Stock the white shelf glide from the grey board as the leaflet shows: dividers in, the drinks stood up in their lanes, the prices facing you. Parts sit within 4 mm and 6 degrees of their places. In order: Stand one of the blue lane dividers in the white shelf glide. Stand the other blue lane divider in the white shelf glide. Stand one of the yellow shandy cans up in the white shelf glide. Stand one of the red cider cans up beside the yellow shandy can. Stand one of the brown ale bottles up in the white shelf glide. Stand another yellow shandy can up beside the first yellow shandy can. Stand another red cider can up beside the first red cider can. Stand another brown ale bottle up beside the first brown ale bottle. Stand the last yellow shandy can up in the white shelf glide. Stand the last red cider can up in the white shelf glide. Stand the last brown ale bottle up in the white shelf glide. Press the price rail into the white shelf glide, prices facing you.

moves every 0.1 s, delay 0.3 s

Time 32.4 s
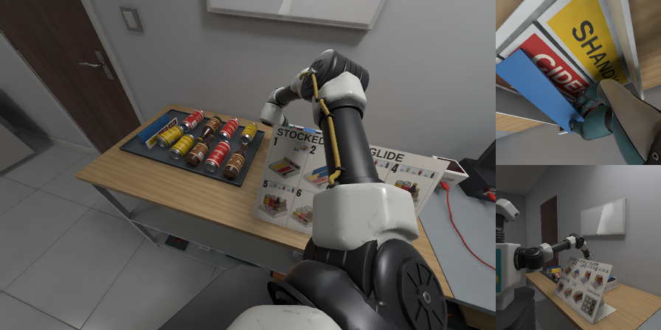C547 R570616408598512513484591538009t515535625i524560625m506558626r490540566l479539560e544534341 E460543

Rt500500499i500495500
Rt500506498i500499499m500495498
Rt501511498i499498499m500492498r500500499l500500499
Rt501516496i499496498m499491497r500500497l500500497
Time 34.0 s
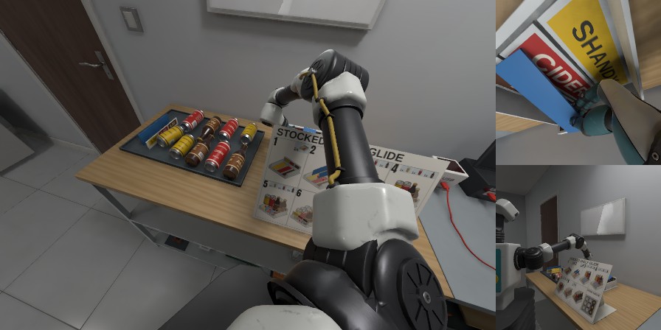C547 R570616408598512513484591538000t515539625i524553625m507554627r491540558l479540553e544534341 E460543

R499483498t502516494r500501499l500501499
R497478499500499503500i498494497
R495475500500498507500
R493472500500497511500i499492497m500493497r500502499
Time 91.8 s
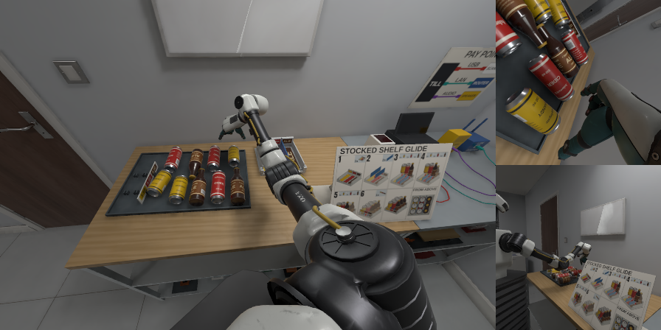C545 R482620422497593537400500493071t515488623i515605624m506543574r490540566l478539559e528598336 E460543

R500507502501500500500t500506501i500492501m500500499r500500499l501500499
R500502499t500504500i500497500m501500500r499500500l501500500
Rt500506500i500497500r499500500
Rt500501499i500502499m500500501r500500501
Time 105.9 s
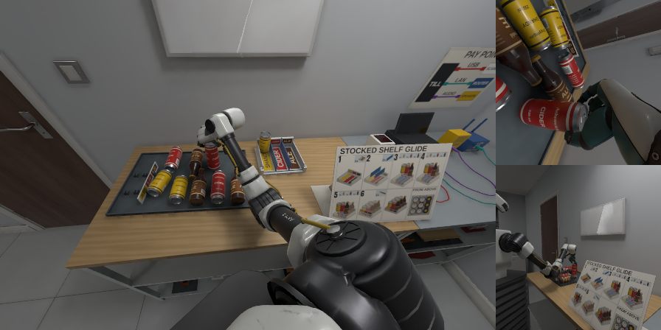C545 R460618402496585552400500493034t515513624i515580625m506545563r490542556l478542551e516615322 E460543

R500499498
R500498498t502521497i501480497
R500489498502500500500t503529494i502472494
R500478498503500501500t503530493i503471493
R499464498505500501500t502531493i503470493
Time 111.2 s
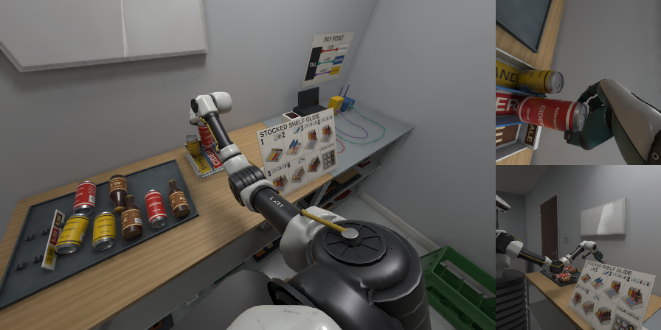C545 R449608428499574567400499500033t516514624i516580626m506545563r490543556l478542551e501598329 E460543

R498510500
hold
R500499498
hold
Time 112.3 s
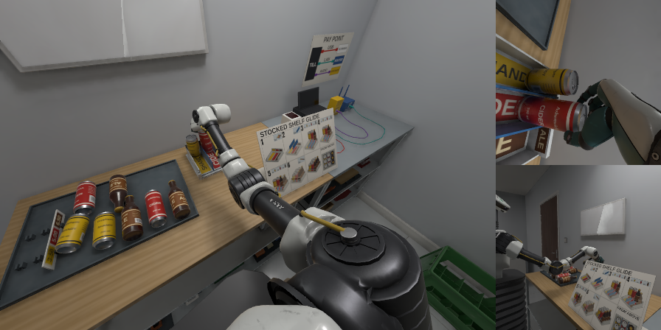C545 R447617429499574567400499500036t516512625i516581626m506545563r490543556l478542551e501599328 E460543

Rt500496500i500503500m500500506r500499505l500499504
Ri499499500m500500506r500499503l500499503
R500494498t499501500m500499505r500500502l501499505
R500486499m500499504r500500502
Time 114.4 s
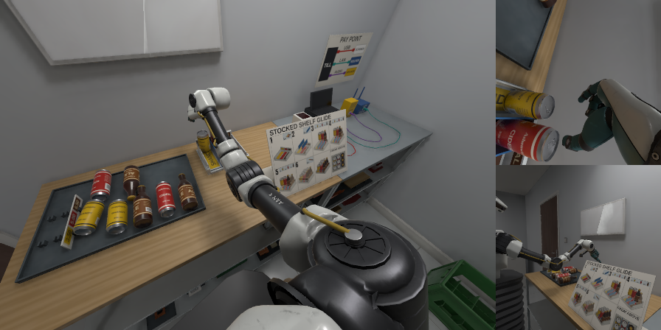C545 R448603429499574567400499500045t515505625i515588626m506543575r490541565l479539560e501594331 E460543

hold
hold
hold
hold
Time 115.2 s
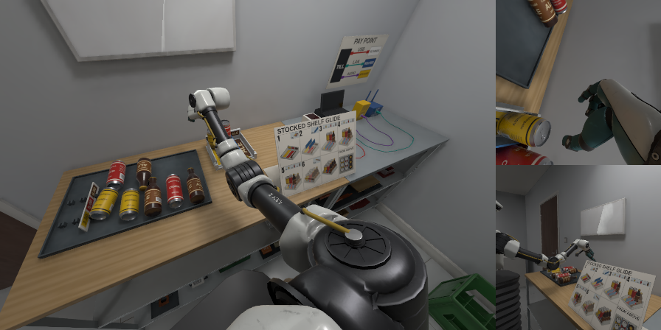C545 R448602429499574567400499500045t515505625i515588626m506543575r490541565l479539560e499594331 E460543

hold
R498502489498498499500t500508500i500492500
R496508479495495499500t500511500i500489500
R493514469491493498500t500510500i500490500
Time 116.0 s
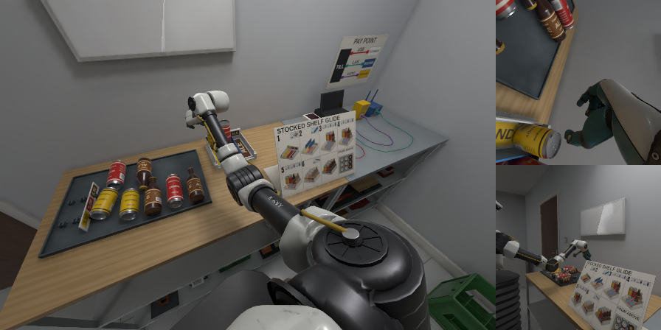C545 R445608420496580560400501492030t515515625i515578626m506543575r490541565l479539560e499597329 E460543

R489523455486489497500t501507499i501493499m500500499r500500499l500500499
R489522457486489497500t500501500i500501500m500500501r500499500l500501500
R490520460487490497500i500502500
R492516468490492497500m500500501r500500501
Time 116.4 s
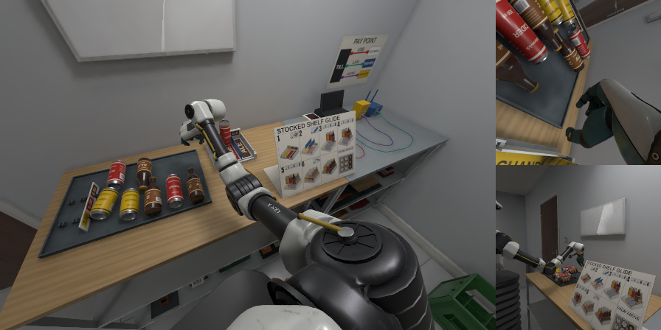C545 R441618402491590543403502476025t515519624i515574626m506544574r490540566l479538560e499603325 E460543

R495511476493494498500
R497505487496497499500t500499500
R499501495498499500500
hold
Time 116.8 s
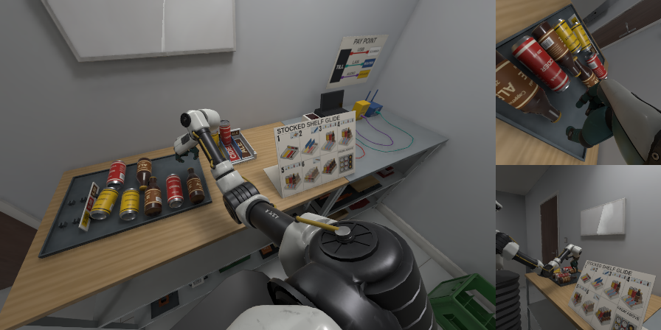C545 R437626387490596527407501463024t515520624i515574625m506544575r490540566l478539560e498607321 E460543

hold
hold
R500508499
R500518499
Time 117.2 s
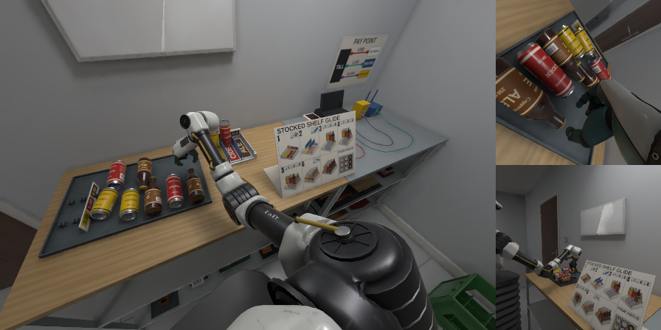C545 R437628385490597524408500462024t515520624i515574625m506544575r490540566l478539560e497607320 E460543

R500525499
R500525499
R500523498
R500518498t500506500i500494500
R500510499t500512500i500488500
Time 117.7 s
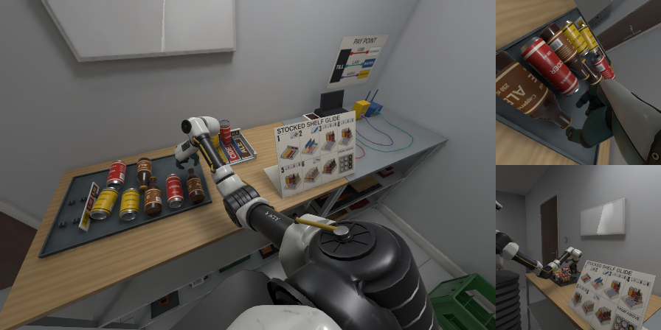C545 R436636385490597524408500462024t515520624i515574625m506544575r490540566l478539560e498610319 E460543

R500504499i500488500
Rt500502500i500493500
Rt501504498i501495498m500500499r500500499l500500499
Rt501511497i502489496m500500497r500500497l500500497
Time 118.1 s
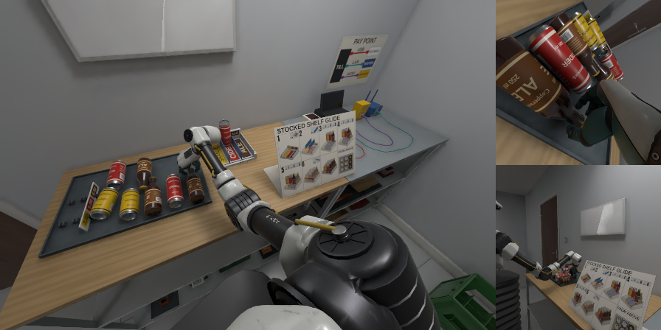C545 R437643385490597524408500462016t515525624i515569626m506544574r490540566l478539560e499611318 E460543

Rt501516495i502486495l501500497
Rm500500497r500500497
R500494499502500501500t501517495i502484495m500500497r500500497l501501498
R499488501506500502500m500500497l501500498
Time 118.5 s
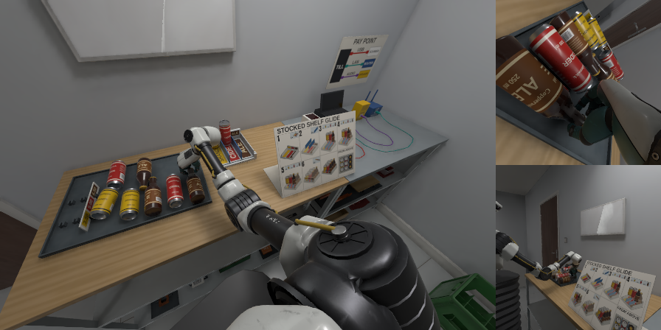C545 R436643385490597524408500462013t515526624i516565625m506544573r490540565l478540558e499611318 E460543

R498481503510500504500m500500497r500500497l500500498
R497474504513500506500m500500497r500500497l500500498
R498471503516500507500
R498471502517500507500m500500497r500501498l500501498
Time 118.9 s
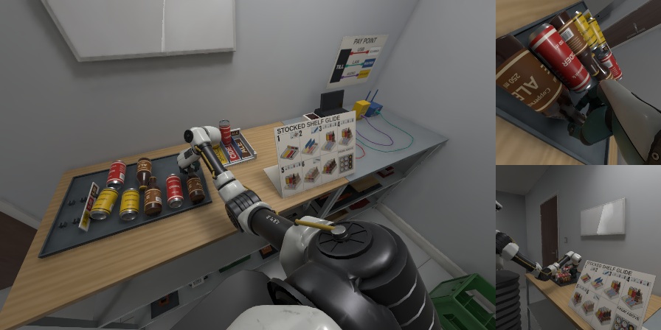C545 R436642386489596527408500462012t515527624i515565625m506544569r490540561l479540555e499612317 E460543

R499473500516500507500
R500474499516500507500m500500497r500501498l500501498
R501476496517500506500
R501476494517500507500
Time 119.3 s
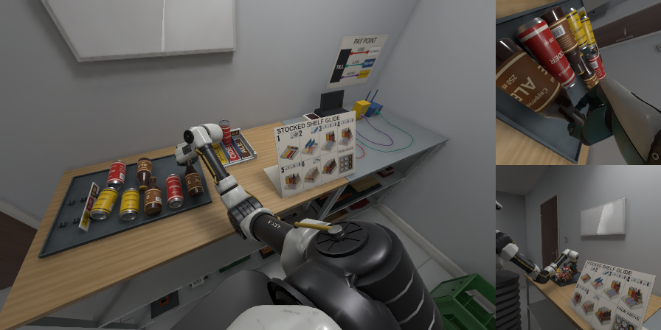C545 R435631388480586547408500462012t515527624i515565625m507544566r490540558l479540553e501616313 E460543

R504474488513500506500m500501499r499502499
R508471479508500503500
R512474471504500501500
R513483466
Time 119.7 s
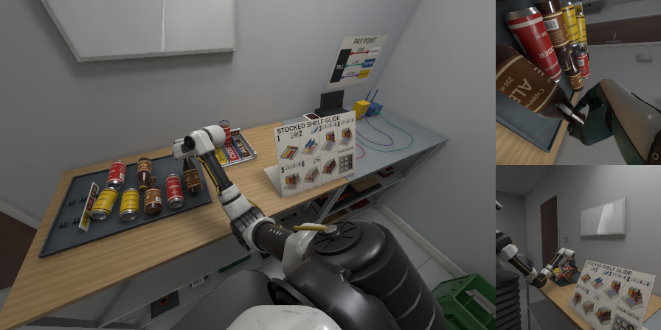C545 R435621388473570566408500462012t515527624i515565625m507544563r491541557l478541551e504622308 E460543

R513491465
R512496467
R511498472
R509500477
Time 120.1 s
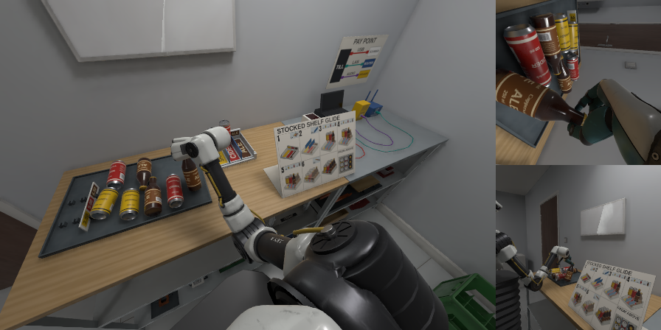C545 R440611378470564571408500462013t515527624i515565625m507545562r490543556l478541551e505626301 E460543

R506500484
R502499491
hold
hold
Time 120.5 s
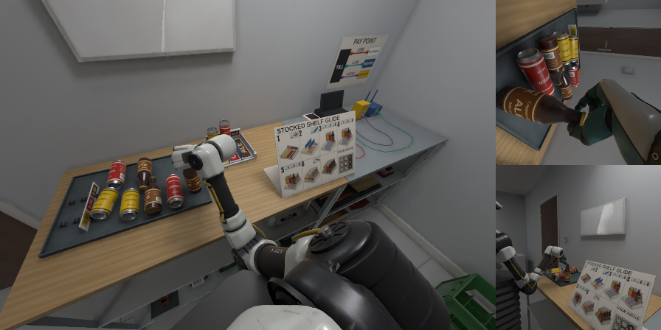C545 R444611367470564571408500462013t515527624i515565625m507545562r490543556l478541551e505630292 E460543

hold
hold
R500487498
R500475498501500501500t501518495i503483495
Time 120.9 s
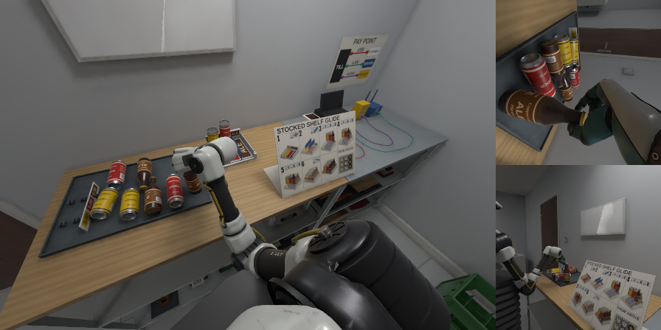C545 R445611365471564571408500462013t515527624i515565625m507545562r490543556l478541551e504631290 E460543

R500462498502501501500
R503457500503501501500
R515464509502506501500
R529477519501511501500
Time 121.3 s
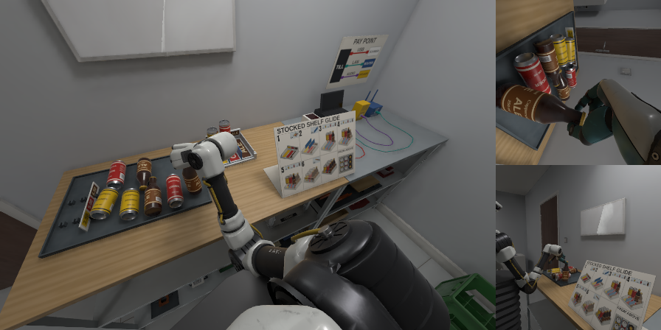C545 R445605365470564571408500462013t516527624i516565625m507545562r490543556l478541551e503629292 E460543

R538491526501515500500
R543500528501517500500t498517495i502482494
R542504528500517500500
R542504529500517500500
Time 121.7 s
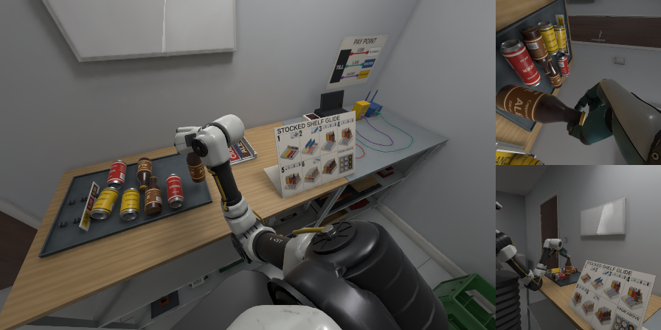C545 R456593373480562576403500475012t517528624i516565625m507545562r490543556l478541551e508625305 E460543

R541504529501517500500
R541505528501517500500
R542505529501517500500
R542504529501517500500
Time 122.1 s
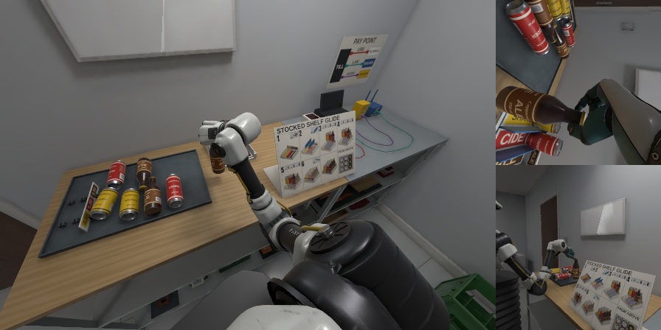C545 R472596384497562578400499496012t515528624i515565625m507545562r490543556l478541551e524625310 E460543

R541504529500517499500
R538503526500515499500
R531502521501512500500
R522500515501509500500
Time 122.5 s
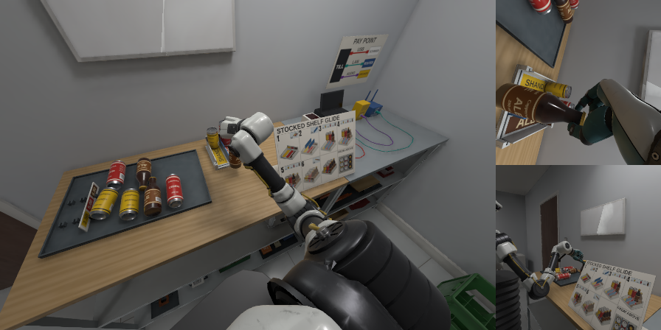C545 R490599397516561577402499521012t515528624i515565625m507545562r490543556l478541551e545621315 E460543

R514500509500507500500
R509498505500505500500
R506498503
R504498502501502499500
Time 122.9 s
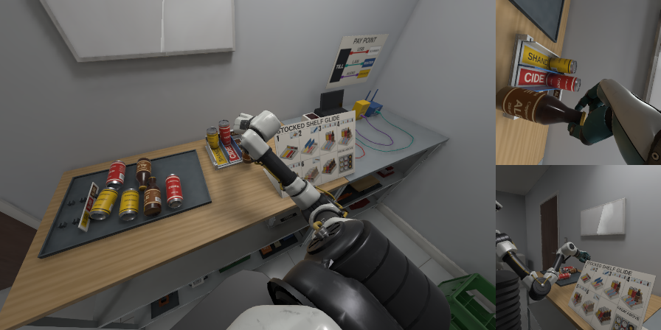C545 R502601405528562573407499536012t515528624i515565625m507545562r490543556l478541551e556615317 E460543

hold
hold
hold
hold
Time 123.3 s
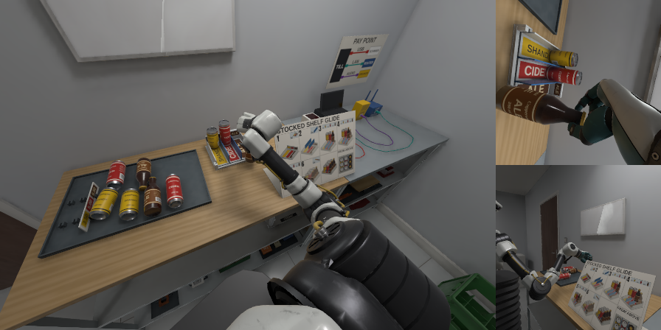C545 R505601407532561572409500540012t515528624i515565625m507545562r490543556l478541551e558614317 E460543

R496498506501500500500
R492500514502500500500
R488502521503500500500
R486502525503500499500
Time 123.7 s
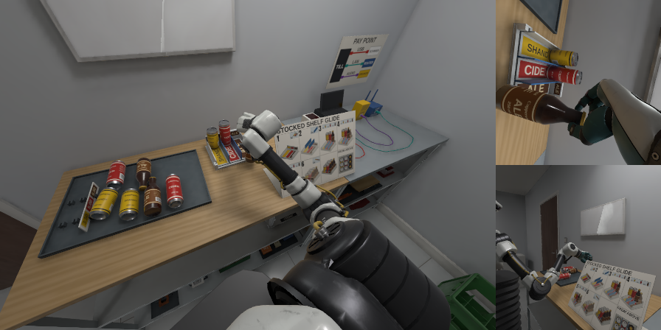C545 R505601408532561573409500541012t515528624i515565625m507545562r490543556l478541551e557614317 E460543

R484501529
R483501532
R483501534
R483500534
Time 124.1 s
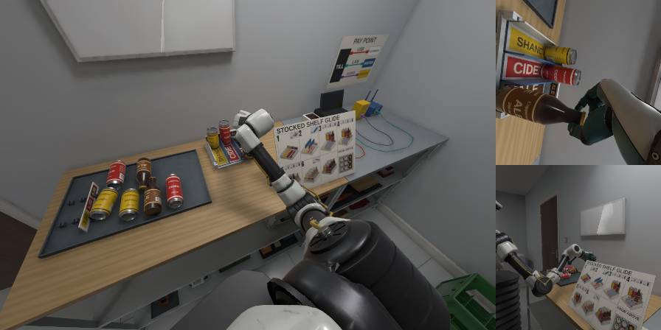C545 R501603418533559574409499541012t515528624i515565625m507545562r490543556l478541551e546617319 E460543

R483500535
R483500534
R486499528
R488498522
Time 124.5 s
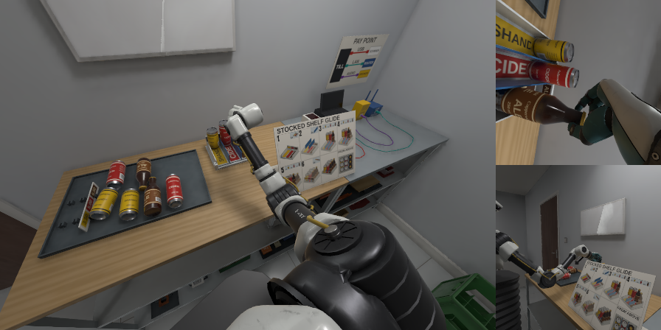C545 R493605435533559574409499541012t515528624i515565625m507545562r490543556l478541551e526611326 E460543

R492498515
R494497510
R497497505
R498497503
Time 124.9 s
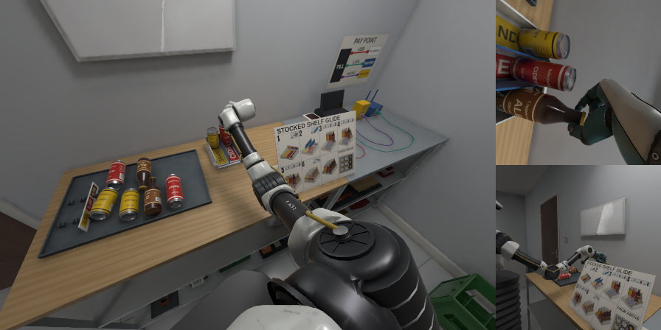C545 R488606445533559574409499541012t515528624i515565625m507545562r490543556l478541551e519605330 E460543

hold
hold
hold
R499498502
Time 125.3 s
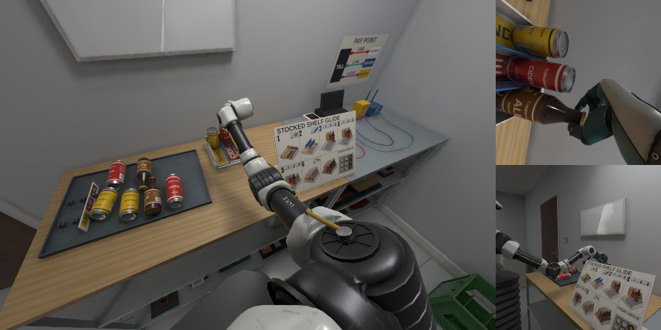C545 R487607448533558574409499541012t515528624i515565625m507545562r490543556l478541551e515602331 E460543

R498499506
R497500508
R497501507
R498503503
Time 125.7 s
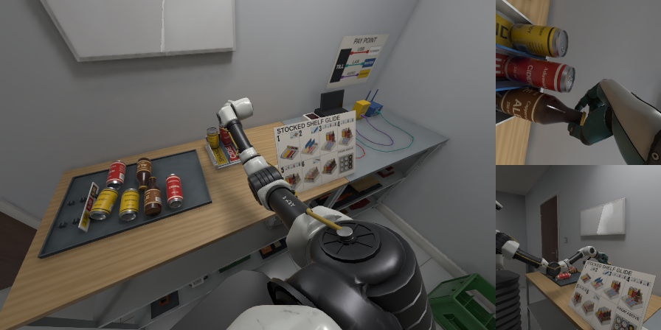C545 R487607449533558574409499541012t515528624i515565625m507545562r490543556l478541551e515601332 E460543

R499502500501499501500
R500501498
R500500498500500500500
hold
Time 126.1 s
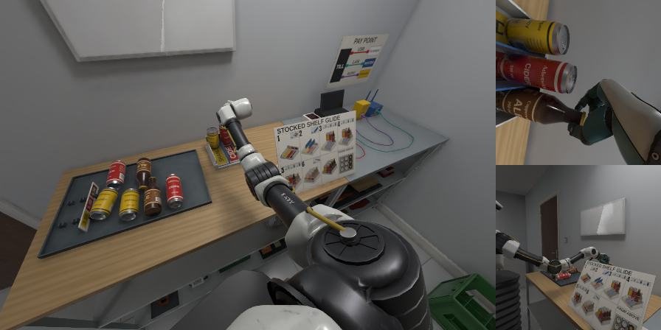C545 R486609452532558575409499541012t515528624i515565625m507545562r490543556l478541551e513598333 E460543

hold
R500499498
hold
hold
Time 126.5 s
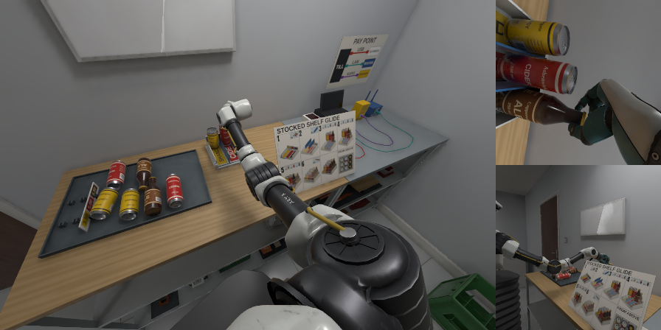C545 R486609452532558575408498540012t514528624i515565625m507545562r490543556l478541551e513598334 E460543

R500497498
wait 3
R500498499t501510498i502489497
Rt500502500i500498500
Rt500498500i500502500
Rt500497500i500504500
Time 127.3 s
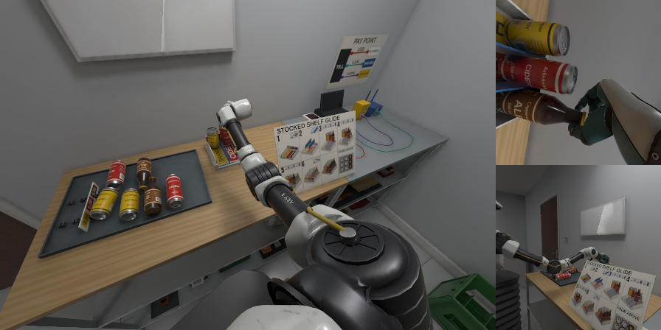C545 R486609452532558575408499540012t514528624i515565625m507545562r490543556l478541551e513598334 E460543

Rt500493500i500508500m500500502r500499501l500499501
Rt501491500i500509500m500499506r500497503l501498503
Rt501494500i500506500m500498507r500498506l501498505
Rt501498500m500499507r500499504
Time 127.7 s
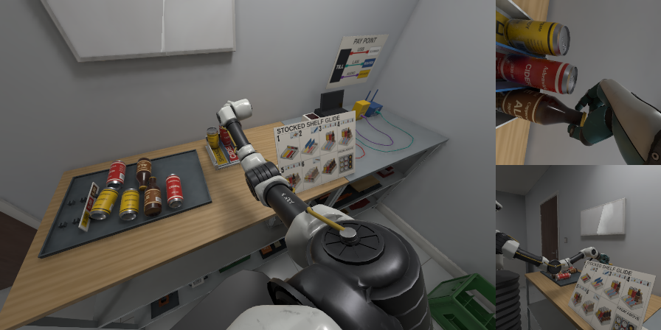C545 R486609452532558575408499540016t514525624i515568625m507545562r490543556l478541551e513598334 E460543

Rm500500506r500500503
Rr500500502l500500502
R500495498r500500502
R500489498r500500502l500500502
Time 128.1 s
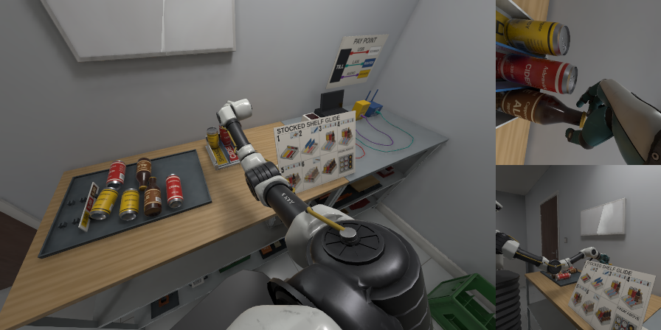C545 R486609452532558575408499540027t515517624i515576625m507543570r490540561l479539556e513598334 E460543

R500481498r500500502
R501472498r500500502l500500502
R500469498r500500502
R500472498
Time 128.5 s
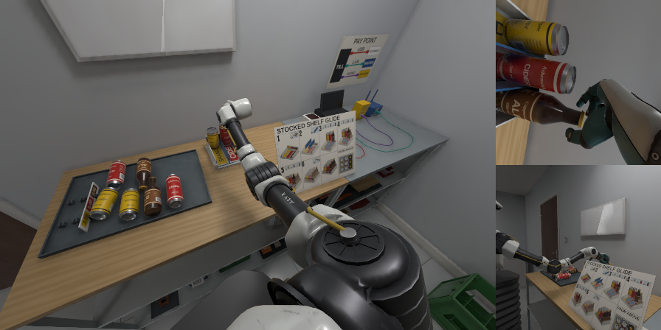C545 R486608452532558575408499540027t515518624i515576625m507543574r490540564l478539558e513597334 E460543

R500482498
R500490499
R500496499
hold
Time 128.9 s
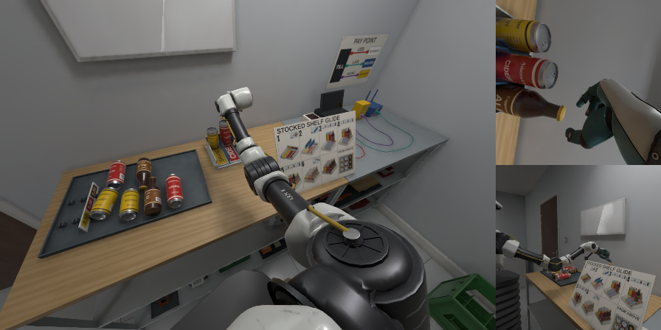C545 R486597452532558575408499540027t515518624i515576625m507543574r490540566l478539560e512593336 E460543

hold
hold
B498503508
B494509523
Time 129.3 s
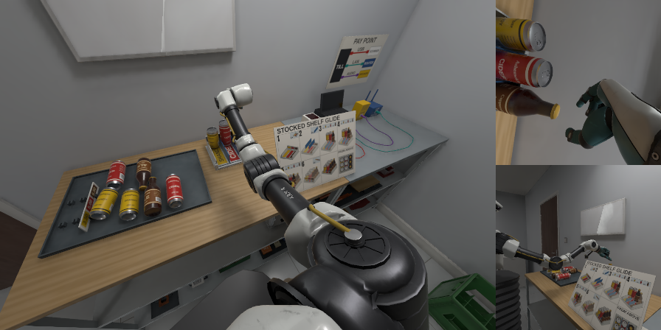C545 R486595452532558575408499540027t515518624i515576625m507543574r490540566l478539560e511592336 E460543

R499497496 B490515540
B487520553
B485522560
B484523562
B486521555
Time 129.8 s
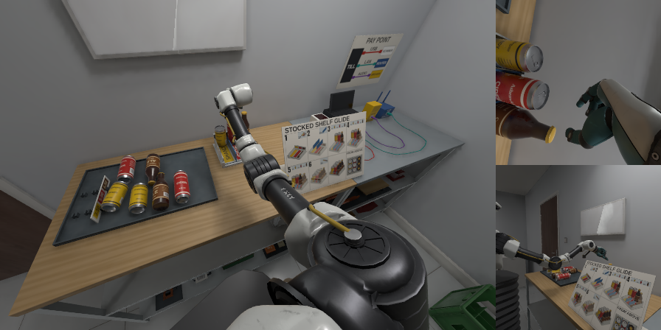C545 R485595452532559575408498540027t515518624i515576625m507543574r490540566l478539560e510593335 E460543

B489516542
B494509525
hold
hold
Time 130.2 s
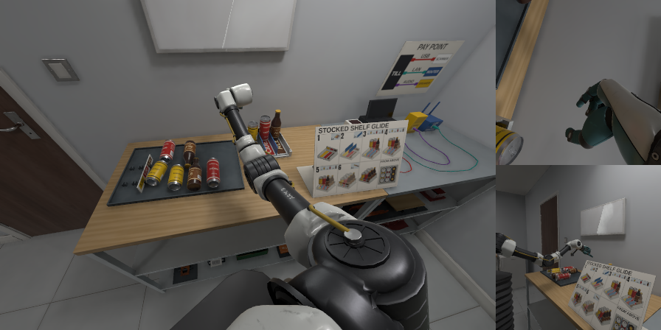C544 R486595452532558575408499540027t515518624i515576625m507543574r490540566l478539560e512593337 E460543

hold
hold
hold
hold
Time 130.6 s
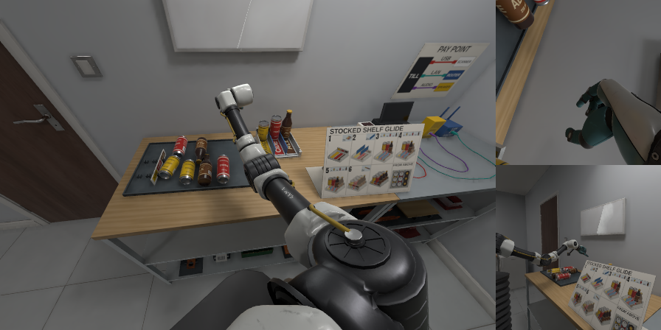C545 R486595453532558575409499540027t515518624i515576625m507543574r490540566l478539560e512592337 E460543

hold
hold
hold
hold
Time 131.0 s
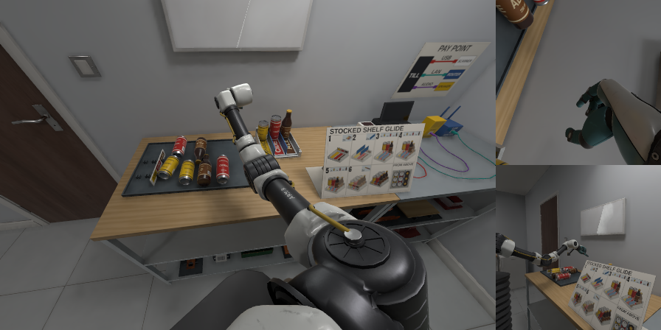C545 R486595452532558575408499540027t515518624i515576625m507543574r490540566l478539560e512592336 E460543

R493501491498498500500t500495500i500505500
R486506483496496500500t500487500i500513500
R477511474494494501500
R472514468492493501500
